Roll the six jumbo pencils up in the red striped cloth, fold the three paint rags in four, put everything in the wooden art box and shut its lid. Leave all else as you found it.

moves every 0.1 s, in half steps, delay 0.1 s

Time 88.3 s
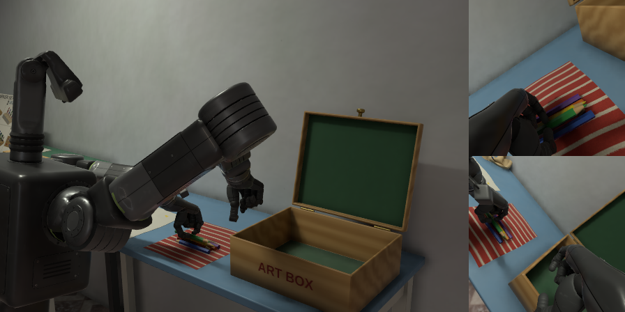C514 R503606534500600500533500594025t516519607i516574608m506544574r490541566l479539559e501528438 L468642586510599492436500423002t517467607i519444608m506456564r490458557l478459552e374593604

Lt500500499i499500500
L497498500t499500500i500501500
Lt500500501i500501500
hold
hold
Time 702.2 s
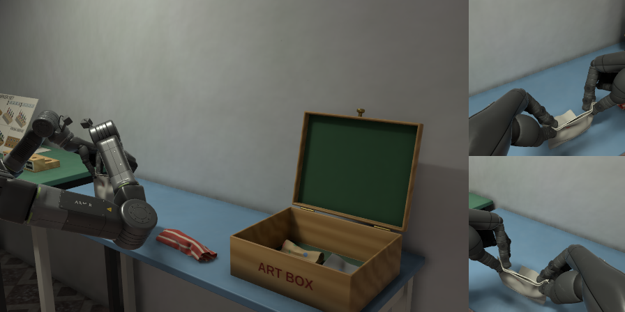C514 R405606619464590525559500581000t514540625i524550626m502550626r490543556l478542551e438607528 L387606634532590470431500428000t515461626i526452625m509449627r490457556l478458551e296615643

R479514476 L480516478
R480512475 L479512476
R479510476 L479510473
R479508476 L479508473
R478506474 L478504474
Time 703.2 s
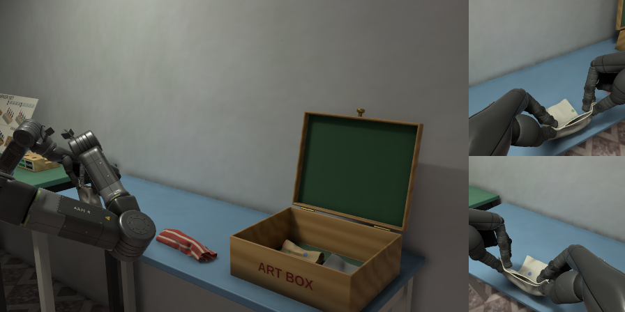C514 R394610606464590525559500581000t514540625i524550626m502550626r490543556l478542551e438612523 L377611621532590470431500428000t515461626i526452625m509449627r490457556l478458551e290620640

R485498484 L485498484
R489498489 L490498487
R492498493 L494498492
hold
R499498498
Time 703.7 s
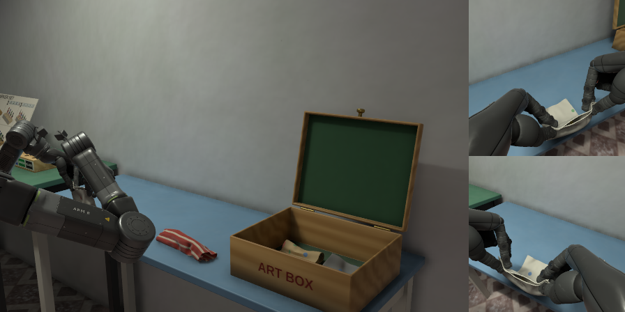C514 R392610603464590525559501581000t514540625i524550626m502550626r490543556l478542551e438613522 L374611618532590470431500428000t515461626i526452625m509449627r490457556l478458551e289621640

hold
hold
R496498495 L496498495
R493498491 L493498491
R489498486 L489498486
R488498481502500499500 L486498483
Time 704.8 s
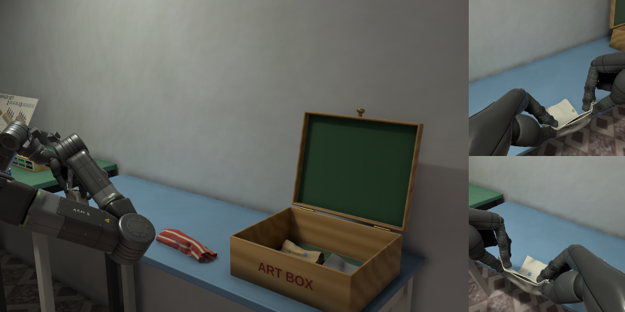C514 R389611599464590526559500581000t514540625i524550626m502550626r490543556l478542551e438613521 L371611614532590470431500428000t515461626i526452625m509449627r490457556l478458551e287619641

hold
hold
R499498498 L499498498
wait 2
R500500500 L500500500
R505504504498500501500 L504504505498498501500
R509508508497500502500 L507508509497498502500
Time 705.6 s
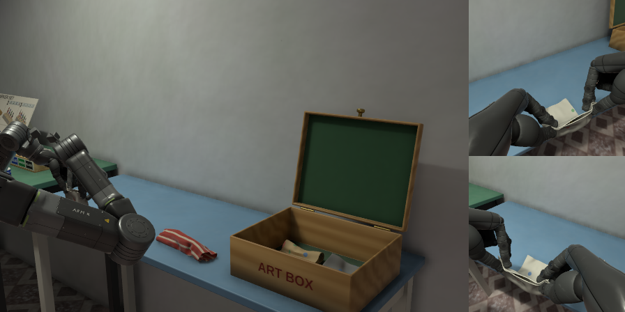C514 R388611599464590526558500581000t514540625i524550626m502550626r490543556l478542551e438613521 L371611614531590470431500428000t515461626i526452625m509449627r490457556l478458551e286618642

R513512513495500504500 L513512513495500504500
R514514515495500506500 L514512515495500504500
R514514515495500506500 L514514515495500504500
R514512512495500504500 L513514513495500504500
R514514512495500504500 L513514513494500505500
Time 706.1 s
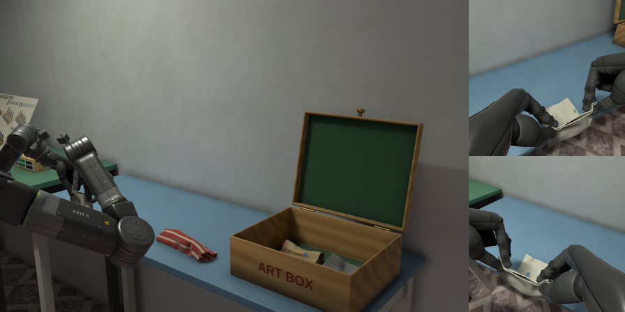C514 R392614602461589522558506581000t514540625i524550626m502550626r490543556l478542551e437615520 L374614617529590466431494427000t515461626i526452625m509449627r490457556l478458551e286619642

R513514513495500504500 L513514513494500505500
R513516513495500504500 L511516514496500505500
R511516514495500504500 L511516514496500505500
R511516514494500505500 L511516514495500504500
R511516514494500505500 L511516514495500504500
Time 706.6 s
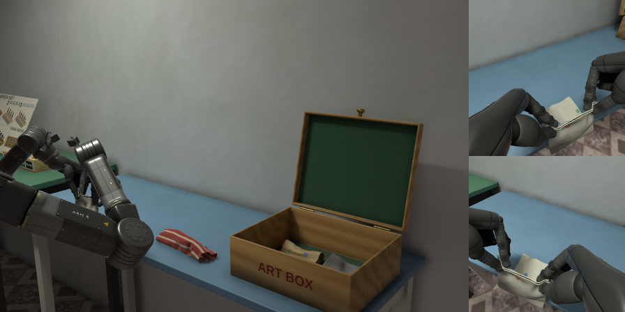C514 R395619606458589517558512581000t514540625i524550626m502550626r490543556l478542551e437616520 L377619621525589462432488428000t515461626i526452625m509449627r490457556l478458551e287620641

R510516513495500504500e500498500 L510518513495500504500
R510516513495500504500 L511516511494500505500
R511516511496500505500 L511516511494500505500
R513516513496500505500 L511516514495500504500
R513518513495500504500 L511516514495498504500
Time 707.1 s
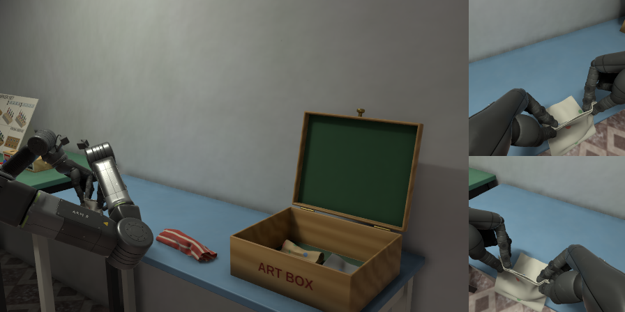C514 R398624609453587513557519580000t514540625i524550626m502550626r490543556l478542551e436616521 L380624625521588457432481429000t515461626i525452625m509449627r490457556l478458551e288621640

R511516514494500505500 L511516514495498504500
R511516514494500505500 L511516514495500504500
R511514514495500504500 L511516514494500505500
R511514514495500504500 L510514513494500505500
R510514513495500504500 L510512513495500504500
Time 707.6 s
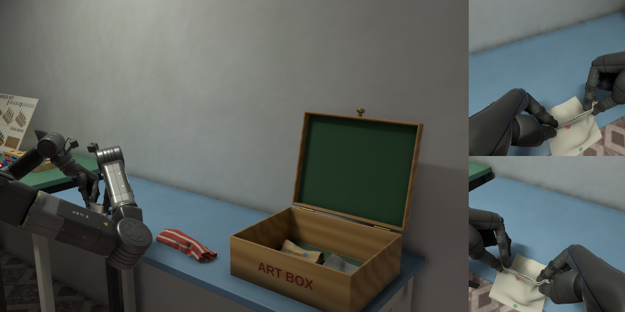C514 R401628613450586509556524579000t514540625i524550626m502550626r490543556l478542551e435617522 L383628628518586453433475430000t515461626i525452625m509449627r490457556l478458551e290621640

R510512510495500504500 L509512511497500502500
R508510507497502502500 L507510509497500502500
R505506506497502502500 L505506506498500504500
R502502503498500501500
R500498500
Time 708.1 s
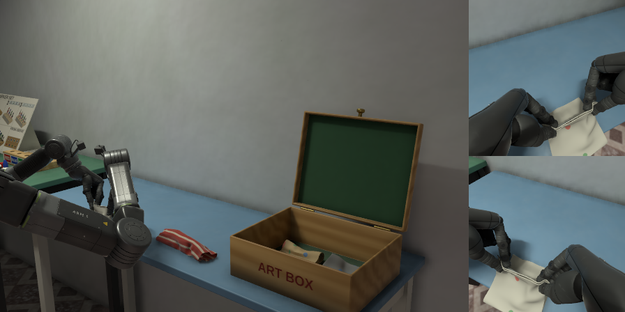C514 R403631615448585506555529578000t514540625i524550626m502550626r490543556l478542551e434617524 L385631630515585450434471431000t515461626i525452625m509449627r490457556l478458551e292621639

hold
hold
hold
R501502502498500501500 L501502502
R502506503 L502506503498500501500
R504508505497500502500 L505510504496500501500
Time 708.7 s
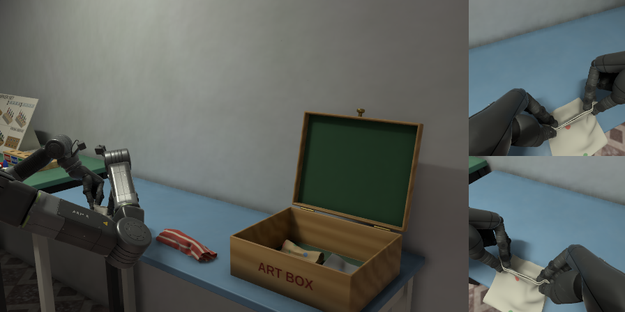C514 R403631616447585505555530578000t514540625i524550626m502550626r490543556l478542551e434617525 L385631631515585450434471431000t515461626i525452625m509449627r490457556l478458551e292621639

R505512506497500502500 L506512505494500502500
R506514508495500504500 L508514507495500504500
R506514508495500504500 L506514508495500504500
R508512507495502504500 L506514508495500504500
R508512507495502504500 L506514508495500504500
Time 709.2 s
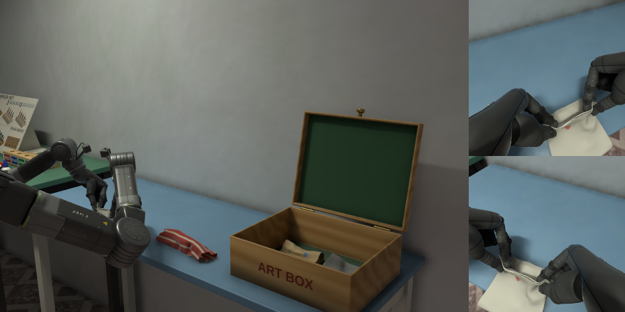C514 R405635618445583502554534577000t514540625i524550626m502550626r490543556l478542551e433618526 L387635632513583446435466432000t515461626i525452625m509449627r490457556l478458551e293622639

R506514508495500504500 L508512507495500504500
R506514508495500504500 L508512507495500504500
R506512508495500504500 L506512508495500504500
R506510505 L505510506
R504506505498500501500 L504508505497500502500
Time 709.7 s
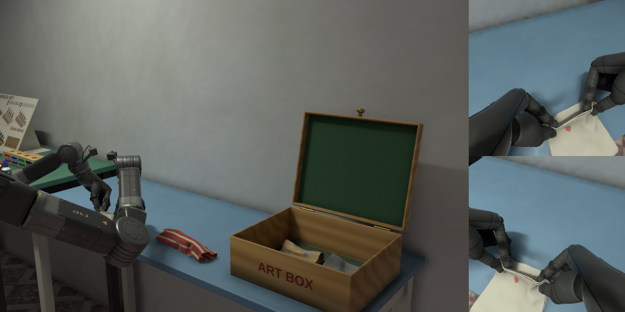C514 R407639620442582499553539575000t514540625i524550626m502550626r490543556l478542551e432618528 L389639635510581443436461434000t515461626i525452625m509449627r490457556l478458551e296622638

R502504503498500501500 L501504502
hold
L500498500
hold
hold
hold
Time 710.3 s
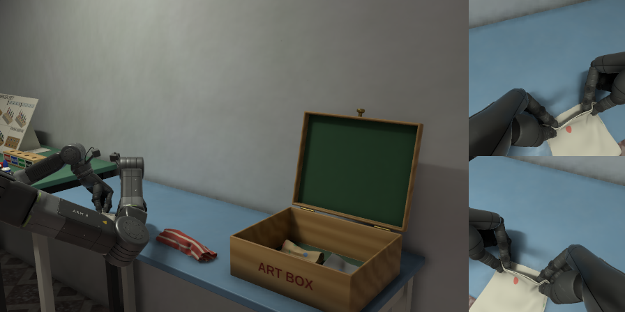C514 R407640620442581498553540575000t514540625i524550626m502550626r490543556l478542551e432618529 L389640635509581442436460434000t515461626i525452625m509449627r490457556l478458551e296622638

R500498500t504522491i497489496m503490494r500500501 L500498500t502475490i495509496m497512493r500500501l500500501
R501498502t503514495i498495498m503494496r500499502l500500502 L501498502t501483494i497505498m497508495r500501504
R502496503t501499499i499506500m502505499r500499505l501497505 L502496503t500497498i500492502m498498498r500502508l501502505
R504496505t500500499i499502500m499502499r500498505l501497507 L502496503t500496499i499497501m498500499r500501505l501502507
R504494505t499494500i499507499m500507499 L504496505t501501498i500490500m499494498l501502506
R504496505t499496500i499503499m500504500r500500502l500500504 L506496505t501498499i500494500m499498499r500500502l500501504
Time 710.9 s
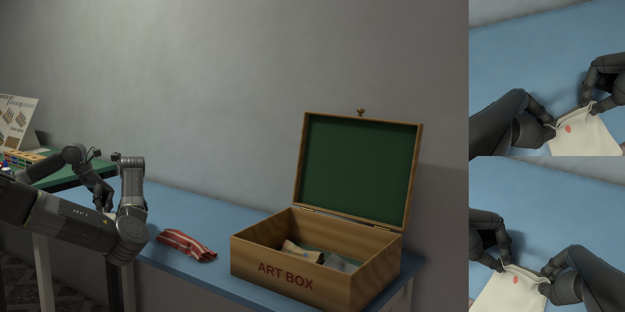C514 R408640621442581498553540575000t515540624i524554626m506554625r490542561l479539556e432618529 L390640636509581442436460434000t514462625i524449626m507447626r490459562l479460555e297621638

R505496506t500492500i499508499m500508500r500500502l500500502 L506494505t501504498i499489497m499493499l500500502
R505494506t500497500i500503500m500502500r500500502 L506494505t500503500i500497499m500498500r500500502
R503490508t500493500i501506500m500506500r500500502 L505490506t500508500i500494500m500493500r500500502
R503484508t500497500i501503500m500503500r500500502 L505484506i500498501m500496500
R504476505t500492500i500507500m500508500 L504476505t500510501i500492501m500491501r500501501
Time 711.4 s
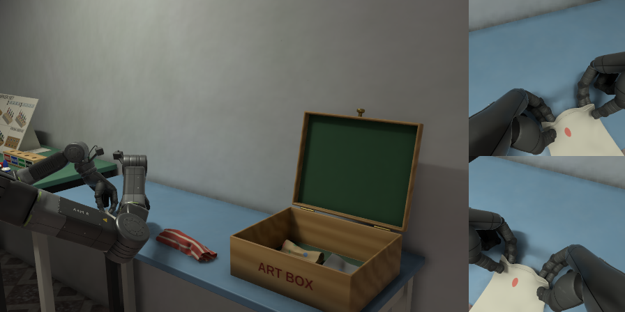C514 R409639623442581498553540575014t515532624i523561625m506561625r490541564l479539560e432617531 L392639638509581442436460434010t515465624i524439625m506441625r490459565l478461560e299620639

R502468503t500498500i500502500m500502500r500499501 L504468502t500503500i500498500m500497500
R500460500t500494500i500506500m500506500 L502460499t500506500i500494500m500494500
R498454497t500498500i500502500m500502500 L498452497t500501500i500499500m500499500
R494450492t500493500i500507500m500507500 L491450492t500507500i500493500m500493500
R490454487 L489454489t500507500i500493500m500494500
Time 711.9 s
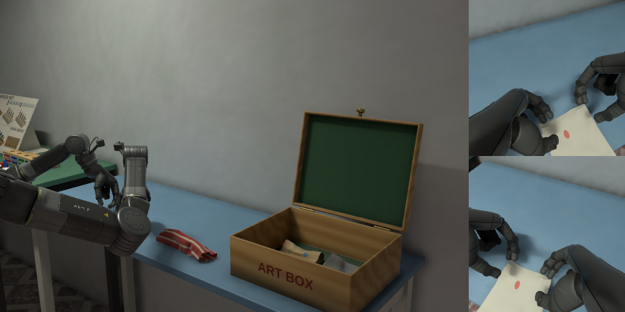C514 R410630624442581498553540575029t515525624i524569625m506569625r490540566l479539560e433612534 L392630638509581442436460434027t515474624i524432625m506432625r490460566l478461560e302616641

R493470488 L491470492
R498486494 Li500498500
Lm500499500
hold
hold
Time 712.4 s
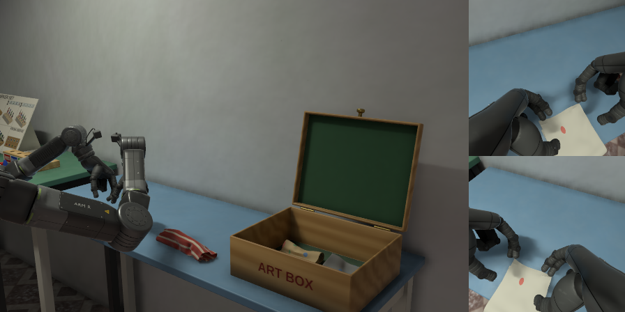C514 R409625622442581498553540575039t515520624i524574625m506574625r490540566l479539560e434611534 L391625637509581442436460434040t515481624i524426625m506426625r490460566l478461560e302615641

R492494493504500495500t500499500i500501500m500501500 L494494499503500500500
R484492489507502489500t500497500i500502500m500502500 L491490502506500501500i500499500m500499500
R475488481512502483500m500502500 L485486504507500499500
R470484478516502478500i500502500m500502500 L482484506510500500500t500501500
R467482477519502475500t501498500i500502500m500502500e510502480 L481482508512498499500
